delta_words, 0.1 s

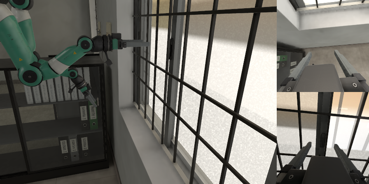R 22 95 868, 96 1 28, 28 0 -96, 80. L -287 528 1200, 46 88 13, 28 0 -96, 80. Base. Camera 1512, 0 35 94, 100 -1 0

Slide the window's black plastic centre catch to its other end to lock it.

done
